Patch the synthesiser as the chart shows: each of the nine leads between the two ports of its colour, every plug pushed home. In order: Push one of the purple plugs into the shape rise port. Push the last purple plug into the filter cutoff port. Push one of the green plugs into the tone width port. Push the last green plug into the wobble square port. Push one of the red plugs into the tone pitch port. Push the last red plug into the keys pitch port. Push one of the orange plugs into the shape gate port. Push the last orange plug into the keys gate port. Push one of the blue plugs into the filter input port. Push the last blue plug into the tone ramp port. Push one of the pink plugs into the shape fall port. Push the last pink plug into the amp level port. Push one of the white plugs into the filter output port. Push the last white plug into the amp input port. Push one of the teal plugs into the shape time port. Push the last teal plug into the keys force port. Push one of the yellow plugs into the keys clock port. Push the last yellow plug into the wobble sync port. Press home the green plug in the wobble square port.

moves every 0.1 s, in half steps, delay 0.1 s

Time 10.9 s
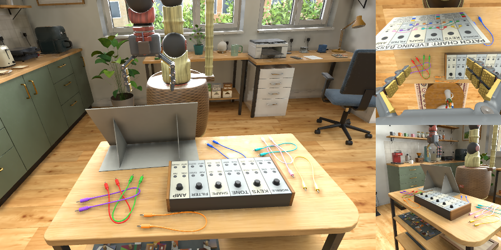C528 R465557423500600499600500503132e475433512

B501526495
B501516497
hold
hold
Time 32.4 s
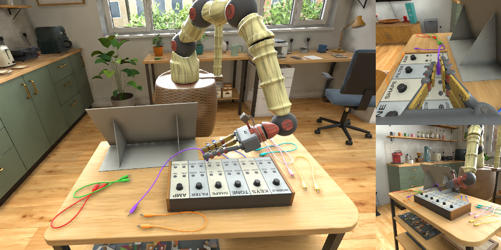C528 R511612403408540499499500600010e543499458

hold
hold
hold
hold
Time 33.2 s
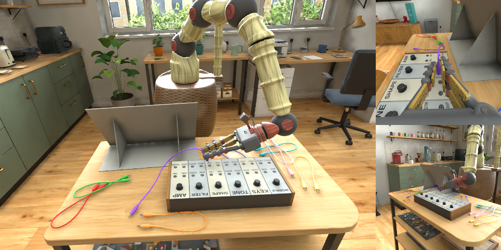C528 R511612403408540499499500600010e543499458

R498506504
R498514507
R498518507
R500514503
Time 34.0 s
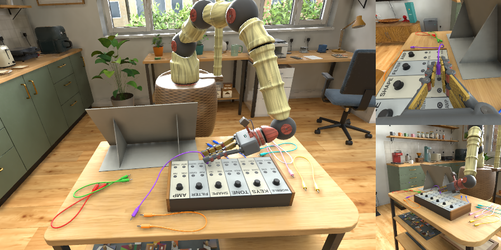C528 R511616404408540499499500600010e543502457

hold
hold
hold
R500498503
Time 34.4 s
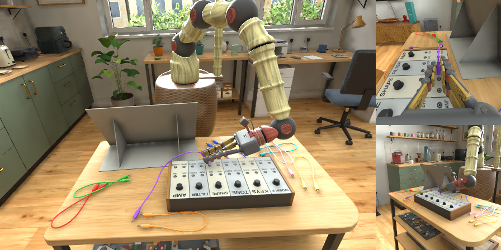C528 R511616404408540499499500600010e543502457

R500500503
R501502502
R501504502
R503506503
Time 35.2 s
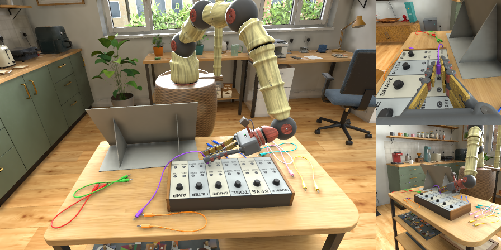C528 R512616404409541499499500600011e543502457

R504504502500500466500
R501498502500500466500
R503498500500500466500
R504498502500500466500
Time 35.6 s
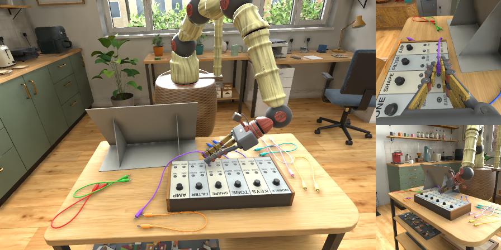C528 R512617404420560499498500600011e538491460

R503500500500500469500
R503500500499500467500
R501500502500502466500
R501500502502500465500
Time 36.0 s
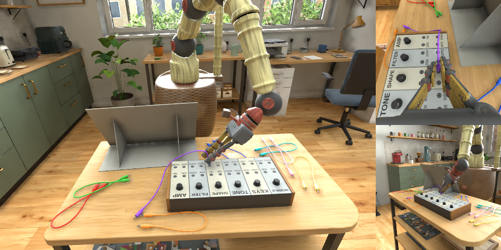C528 R513617404435576499498500600011e530481463

R498498501500500466500
R498496504499500467500
R498494504500500479500
R500494503501500492500
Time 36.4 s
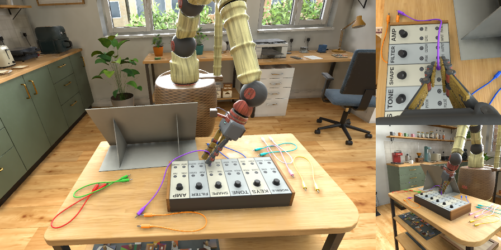C528 R513617404454589499498500600011e521472465

hold
hold
R500494503
hold
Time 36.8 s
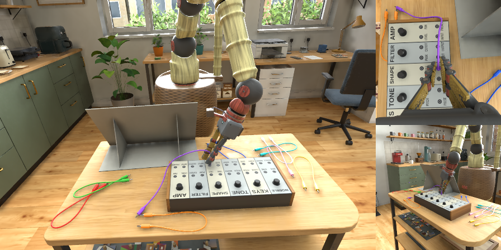C528 R513617404457590499498500600011e520471466

hold
R500496503
R498502504
R498508504501500502500
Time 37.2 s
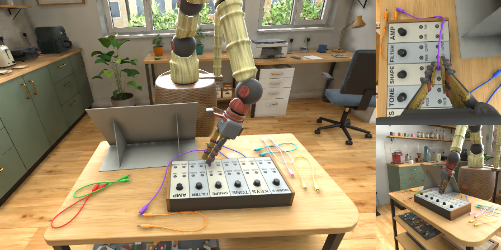C528 R513617404457590499498500600011e520471466

R498512504
R497514505500500500500
R495514504500500497500
R495514504500500494500
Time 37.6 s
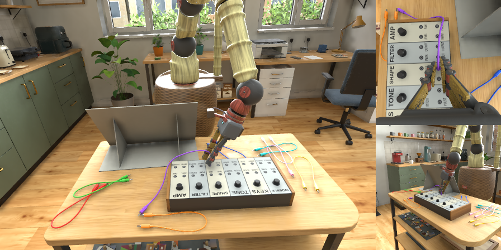C528 R513618404457590499498500600011e520472465

R494514505
R494514505500502497500
R494510505502502496500
R494508505
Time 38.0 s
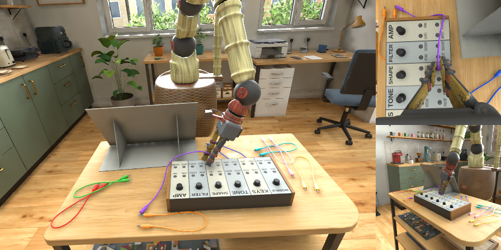C528 R512619404459591499498500600011e519472465

R497508505500500497500
R497508505
hold
R497508505500500500500
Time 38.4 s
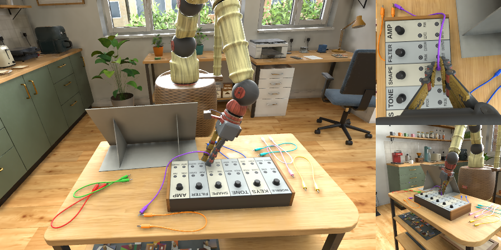C528 R512619404461592499498500600010e519472465

hold
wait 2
R497512505
R497514505
R497516505
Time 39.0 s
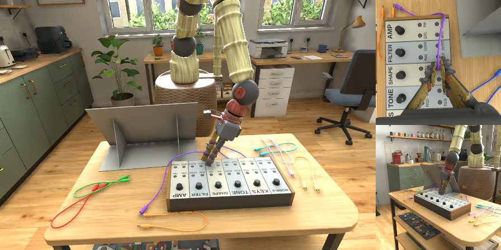C528 R512619404461592499498500600010e519472465

hold
hold
hold
hold
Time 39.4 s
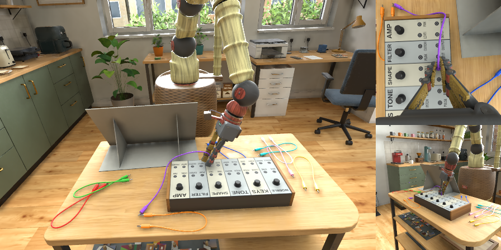C528 R512620404461592499498500600011e519473464

hold
R495504507500500500515
R495498507
R495496507
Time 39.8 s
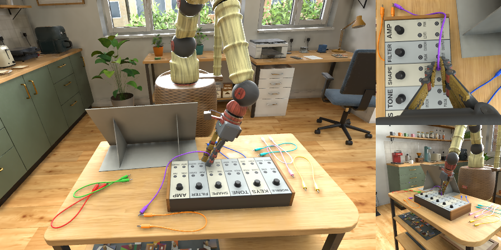C528 R512620404461592499498500600011e519472464

hold
hold
hold
R507496502
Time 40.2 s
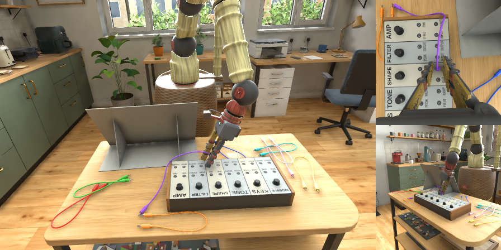C528 R512619404461592499498500600025e518472465

R520494502
R533492501
R537490503
R525490502
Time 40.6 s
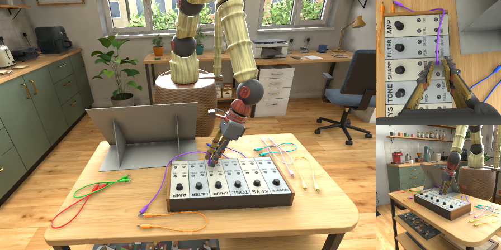C528 R517619404460592499498500600026e521472465

hold
hold
hold
R504480502
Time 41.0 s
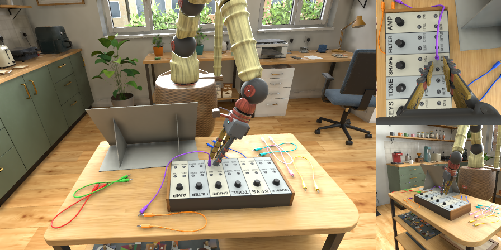C528 R519618404460592499498500600026e522472466

R511460501
R514430498499506498500
R507414496500518497500
R473418481499544493500
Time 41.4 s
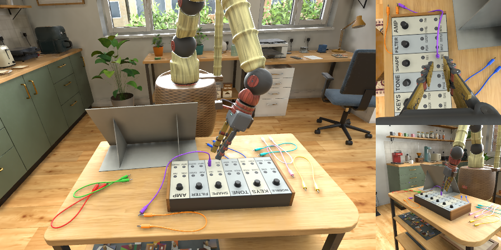C528 R522608404461592500501501600026e522468469

R435438466498570488500
R410460456498586486500
R406474457496590485500
R408482460492588488500
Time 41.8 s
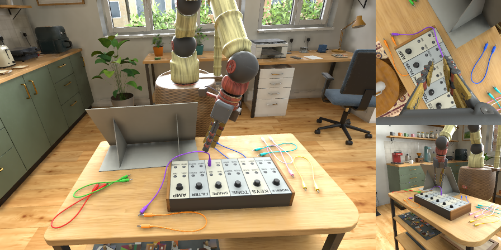C528 R509597396473595515550500587026e511464467

R411486463491588492500
R412490461488588495500
R411496460488588495500
R411502460486586496500
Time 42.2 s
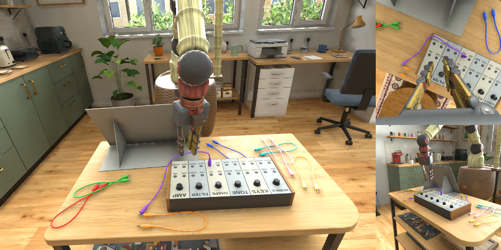C528 R490595387492598520592500539026e495467461

R411508460486586499500
R414516460484586503500
R414528457484586506500
R418546459487584506500
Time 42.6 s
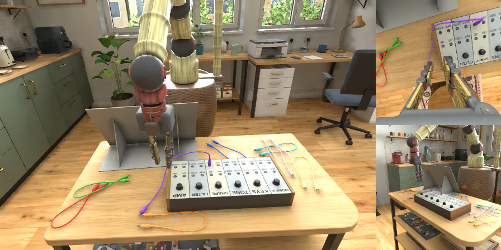C528 R471598378503599511597500476026e482470458

R422560461488580508500
R432574466489570509500
R447574471491558508500
R469562485494536505500
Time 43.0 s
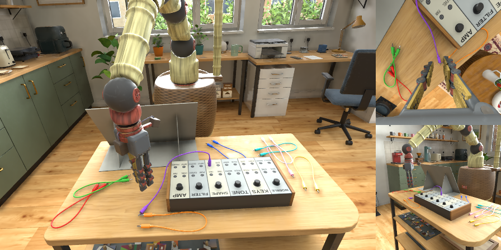C528 R456611370503600502570500428026e473480453

R488546495495516504500
R500524500
hold
hold
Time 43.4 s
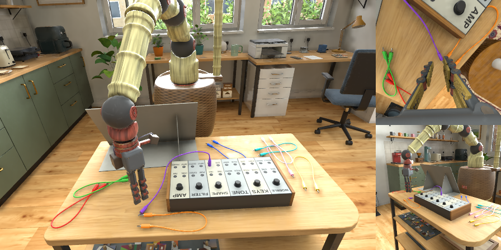C528 R453620368501600500561499420026e470487450

hold
hold
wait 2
R503496503
hold
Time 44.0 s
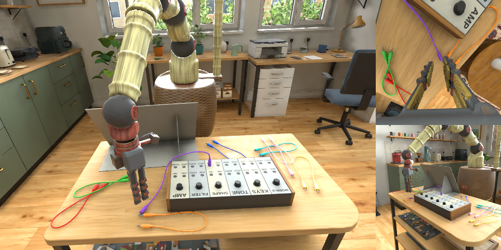C528 R453620368501600500561499421026e471486450

R503496503
hold
hold
R504506505500490500500
R506518508500480500500
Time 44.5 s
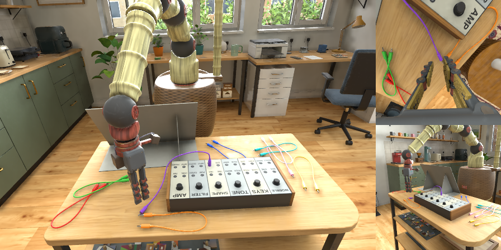C528 R453620368501600500561499421026e471486450

R510534512500468500500
R512544514500460500500
R509550514500466500500
R505548509498480501500
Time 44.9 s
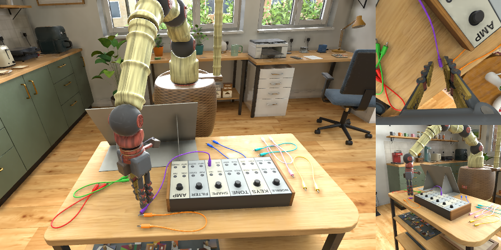C528 R455628370501600501578500438026e471490449

R504538505498490501500
R503526503
R501524507
hold
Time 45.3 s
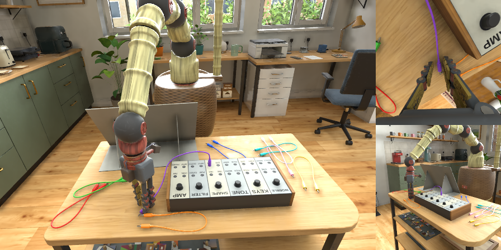C528 R456633370500600498583499444025e471493447

hold
R499508508
R495494507
R485488492
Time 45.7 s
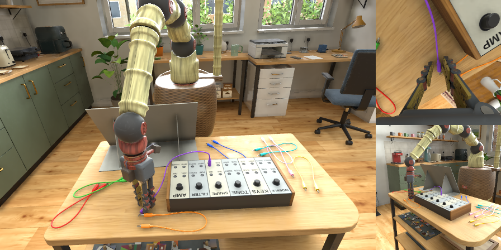C528 R456633370500600498583499444025e471494447

R478488477
R481502474
R490516488
R504520507
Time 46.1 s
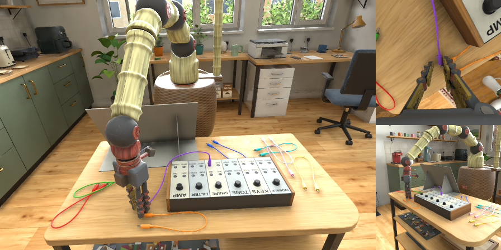C528 R452633365500600500582500443026e470496446

R512522524
R520522536
R525524542
R518524534
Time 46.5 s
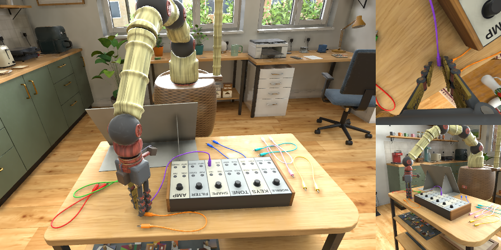C528 R454633368500600498582498443025e470495446

hold
hold
hold
R504504517
